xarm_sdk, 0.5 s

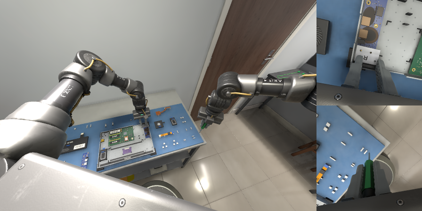R 506 -160 168, 0 0 -100, -15 -99 0, 16. L 506 223 43, -15 -8 -99, -49 87 0, 25. Base. Head 14 48. Camera 127 19 697, 65 16 -74, 24 -97 0
right.set_servo_cartesian([505.6, -159.8, 167.5, -179.9, 0.1, -8.8])
right.set_gripper_position(121)
left.set_servo_cartesian([506.5, 223.2, 43.2, 179.8, -9.8, -150.9])
left.set_gripper_position(189)
base.move(0.0, 0.0, 0.0)
head.move(13.9, 47.9)

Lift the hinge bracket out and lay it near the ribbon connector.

right.set_servo_cartesian([505.1, -159.8, 167.6, -179.9, 0.1, -8.8])
right.set_gripper_position(0)
left.set_servo_cartesian([506.3, 223.1, 48.6, 179.8, -9.9, -150.9])
left.set_gripper_position(0)
head.move(13.8, 47.9)
